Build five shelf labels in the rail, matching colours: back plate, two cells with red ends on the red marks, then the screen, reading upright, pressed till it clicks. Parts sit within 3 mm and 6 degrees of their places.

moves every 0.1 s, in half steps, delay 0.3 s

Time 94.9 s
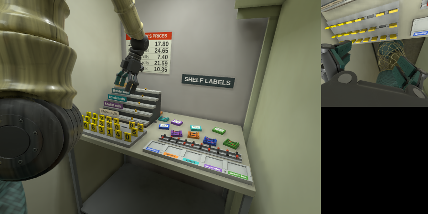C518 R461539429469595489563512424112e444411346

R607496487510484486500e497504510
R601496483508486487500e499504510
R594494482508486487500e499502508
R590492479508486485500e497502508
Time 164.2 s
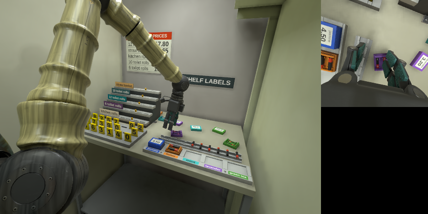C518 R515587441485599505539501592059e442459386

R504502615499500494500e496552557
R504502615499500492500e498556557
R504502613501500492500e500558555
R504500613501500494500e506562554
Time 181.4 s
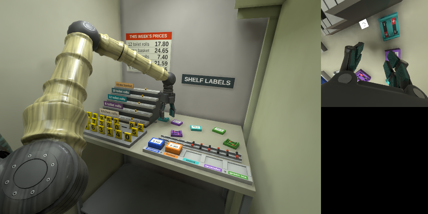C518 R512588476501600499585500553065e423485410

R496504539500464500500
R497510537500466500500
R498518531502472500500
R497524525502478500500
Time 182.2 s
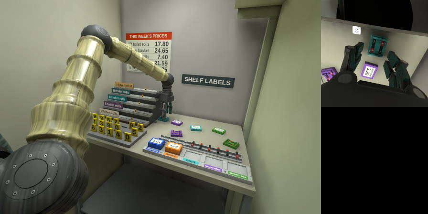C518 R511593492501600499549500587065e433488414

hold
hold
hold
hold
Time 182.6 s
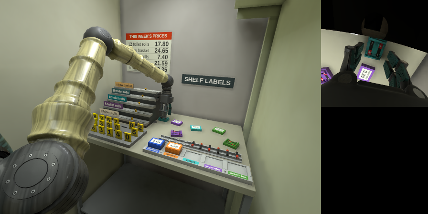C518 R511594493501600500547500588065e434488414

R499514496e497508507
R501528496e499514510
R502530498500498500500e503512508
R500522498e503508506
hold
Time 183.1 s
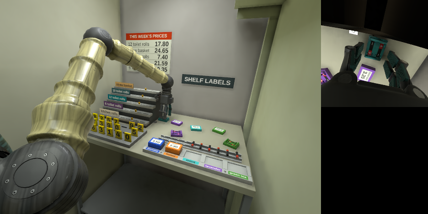C518 R511597493501600500547500588065e433490415

R498502498
hold
R500500500500500500460
R500498500500500500460
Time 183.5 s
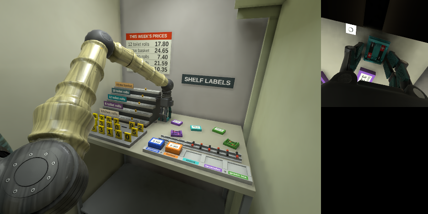C518 R511600492501600500547500588065e434491416

R498498500500500500460
R498498498500500500490
R500492498500500500490
R500478500500500500490
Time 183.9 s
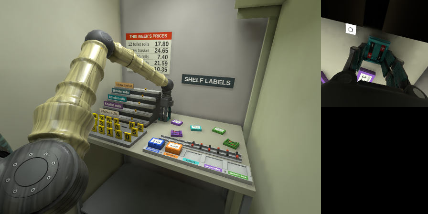C518 R511600492500600500547500588051e434491416

R501460492
R505442477e493468477
R511438452e491458467
R519450424e494450458
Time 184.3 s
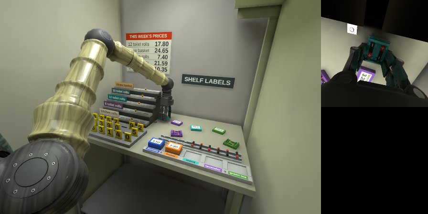C518 R511595491500600500547500588051e434488414

R525468407500498500500e498448456
R528486399e502450459
R529496395498498500500e506456461
R529500395498496500500e509458462
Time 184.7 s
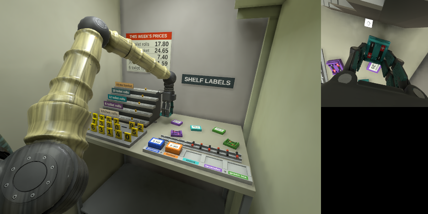C518 R516586475500600500546499589051e432478406

R529500395e513460462
R529500395e515462462
R529500395498498500500e517464461
R530498397e519464461
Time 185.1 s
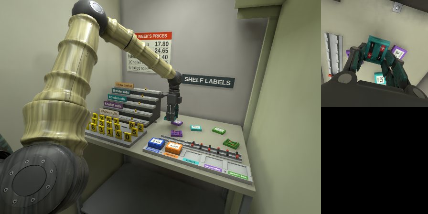C518 R522586452500600500544500590051e435468397

R528500397498498500500e520464459
R529500395498498498500e522466458
R529498395e524468458
R530498397500498500500e526470458
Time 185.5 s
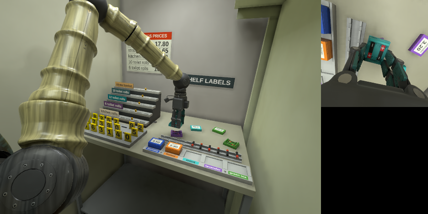C518 R528586430500600500543500590051e439460388

R530500397500496500500e529472460
R529500395e532472457
R528502399e534476459
R527508405498498498500e535482465
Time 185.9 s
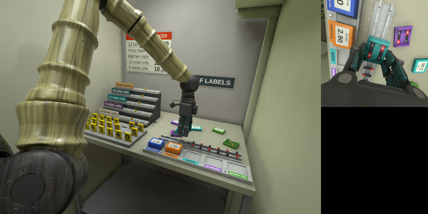C518 R534586410500600501541499591051e446453378

R523520422e539488474
R516530443e541496488
R511530462e534502497
R507524479e524504501
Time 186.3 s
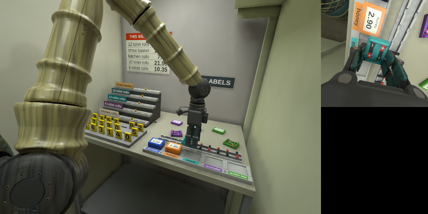C518 R540589389500600500540500592051e454448369

R503514490e514504502
Re504502501
hold
hold
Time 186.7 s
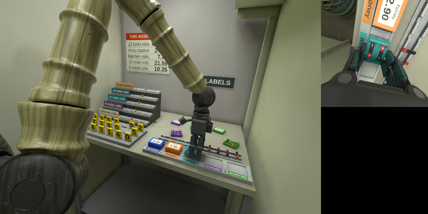C518 R541593385500600500540500592051e460448369

R500500500
hold
hold
hold
R498508502500498500500
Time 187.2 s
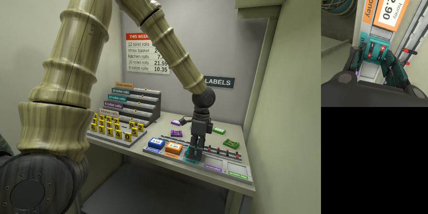C518 R541594385501600500540500592051e460448369

R499516504
R500522502
R500520500
R500516500
R500520500
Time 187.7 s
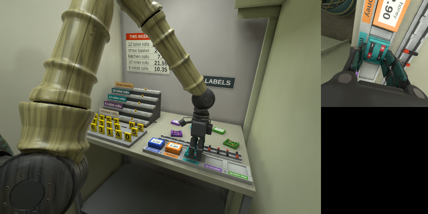C518 R541597385500600499540500592051e462449369

hold
R500520500e509508509
Re509508509
hold
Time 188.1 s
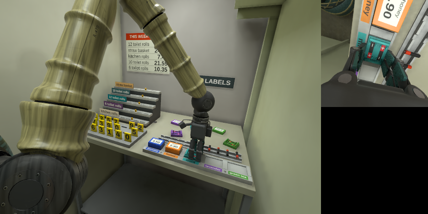C518 R541597385501600500539500592051e464449369

R500518500
R500510500
R500502500500500502510
R500500500500500502509
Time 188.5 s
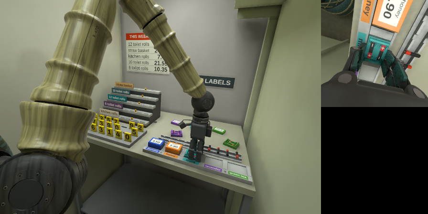C518 R541597385501600500539500592051e463449370

R500500500500500500500
hold
R498496500
R500484500
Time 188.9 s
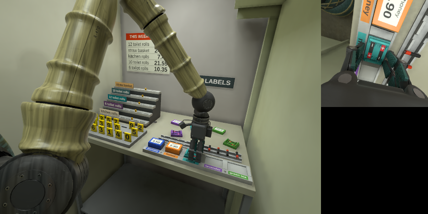C518 R541597385500600500539500592060e463449369

R500470500500502500500
R499464504500510502500e470498504
R499468510501518504500e471502512
R503476518503528504500e477508520
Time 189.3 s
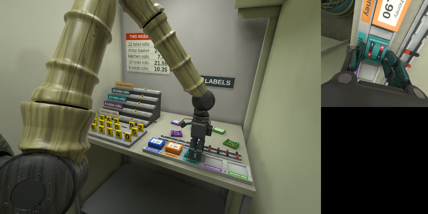C518 R541594385500600500540500592060e461448369

R503480522503534504462
R499486522503536506500
R499492524505538505500
R503496524505538505500e491514523
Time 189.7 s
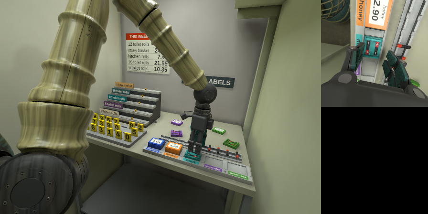C518 R541588389497600502560500580054e455450372

R503496522505536503500e490516526
R501498522505536503500e491514523
R501498522507538503500e493512519
R501498522507538503500e491512520
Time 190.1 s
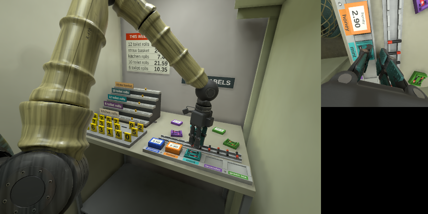C518 R542587394495600505577500563022e453453377

R501498524507536503500e488512518
R501498524506536501500
R501498524506536501500
R501496524506538501500
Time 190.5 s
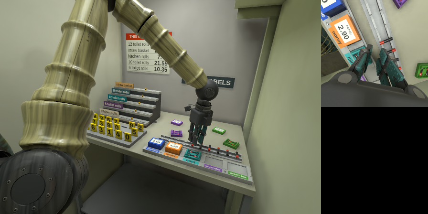C518 R542587400495599512593500536022e451456382

R501498522506538501500e483512521
R501498522506538501500e481514521
R503498522506536501500e481514519
R503498522508536499500e479516519
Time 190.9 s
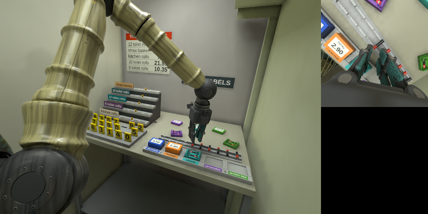C518 R543587405499599517600500509022e447458386

R503498522508536499500e475516520
R501504522506536499500
R501510520506532499500
R502516516504528497500
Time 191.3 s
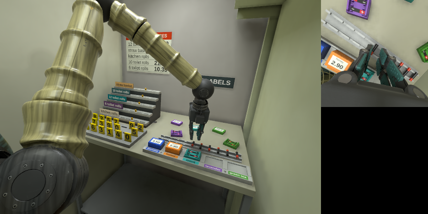C518 R544586409503598521599500485022e443462390

R502518512504522497500
R499516510504514499500
R501510506502508500500
hold
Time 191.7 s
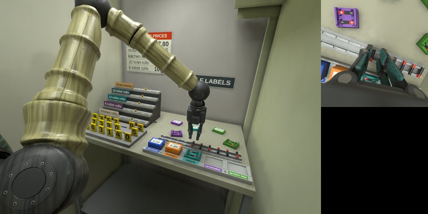C518 R544590413510597523593500463022e440466394

R498500500500502500500
hold
hold
hold
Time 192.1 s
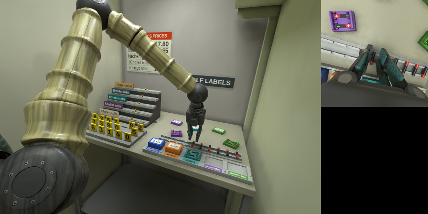C518 R544591414510597523592500460022e440466395

R500516498e505508509
R500530498e512512514
R502530500
R500520500
R498510498
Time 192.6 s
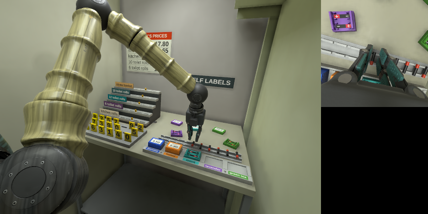C518 R544594413510597523592500460022e441468397

hold
hold
R500500500500500500478
hold
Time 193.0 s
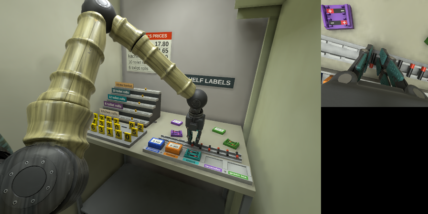C518 R544597413510597523592500460022e443468398

hold
hold
R500496498
R500484498
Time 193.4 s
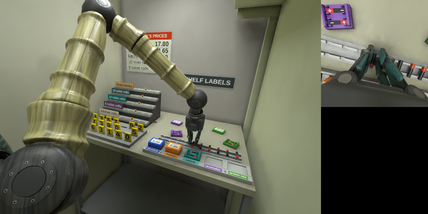C518 R544597413510597523592500460009e443468398

R498470498500502500500
R497462496500510498500
R499462490500518498500e460504502
R498466484500528500500e457512510
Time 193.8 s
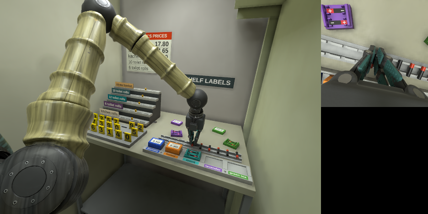C518 R544595413510597523592500460009e442467396

R497472480500534500500e455516513
R499480478500536500500e460522516
R497486480500538500500
R499494480500538500500
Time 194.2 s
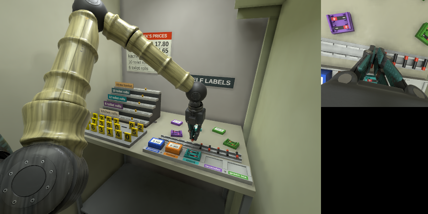C518 R544588411514597521584500446009e432469398

R499498480500538500500
R499500478500538500500e471534524
R497500478498536500500e471538526
R497500480498536500500e473536526
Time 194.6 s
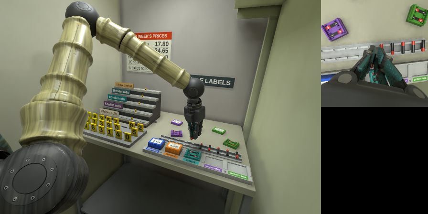C518 R544585406520597517566500425009e426474401

R499498478500538500500e477534524
R499500478500538500500e479534523
R497500478500536500500e479536523
R497500478500536500500
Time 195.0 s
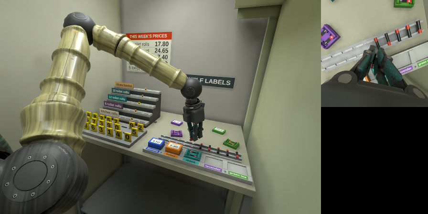C518 R543585401524597510539500408009e420482407

R497500478500538500500
R499498478500538500500
R499498480500536500500e487540524
R497500480498536500500
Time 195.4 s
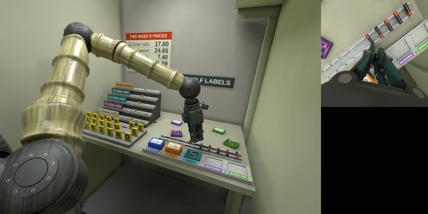C518 R543585397526597503512500401009e416489411

R497502478498536500500
R497506478500536500500
R499512480500534498500
R498518486500528498500e501540522
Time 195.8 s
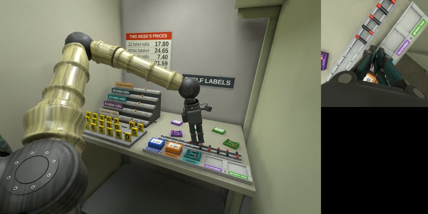C518 R543585393526597496488499401009e414497416

R498520488500520500500
R499516490500514500500
R499510494500510500500
R498504498
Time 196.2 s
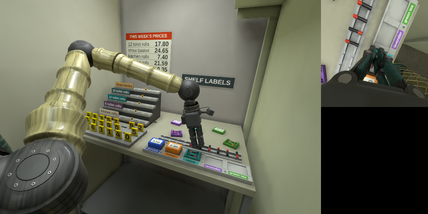C518 R542589389525596490464500407009e414504420

hold
R500500498
hold
hold
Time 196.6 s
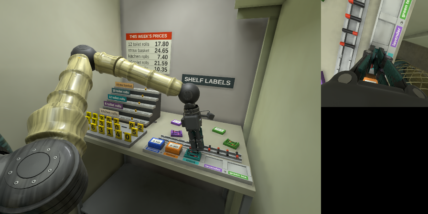C518 R542591388524596489460500408009e415506421

hold
R498508500
R498516500
R500518500
R500516500
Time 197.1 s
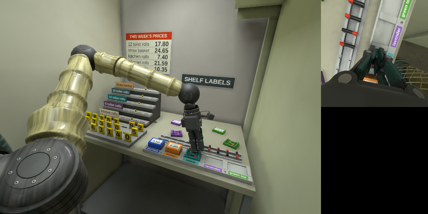C518 R542591388524596489460500408009e415506421

R500516500e505510505
R500518500e505512505
R500516500e505512505
hold
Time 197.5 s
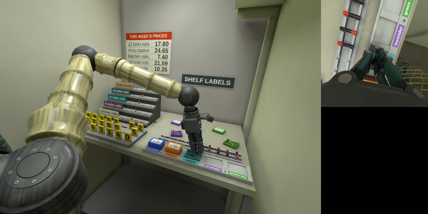C518 R542594388524596489460500408009e416506422

hold
hold
R500510500
R500502500500500500510
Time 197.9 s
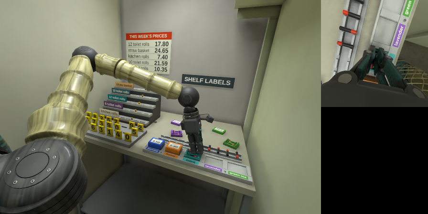C518 R542594388524596490460500408009e416507422

R500502500500500500505
hold
hold
R500498500
R500486500
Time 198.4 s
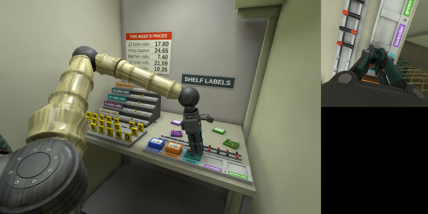C518 R542594388524597489460500408014e416507422

R500472500500498500500
R500466502500490500500
R503470508500482500500e496478486
R506480513500474500500e500474486
R509488517500466500508e506468483
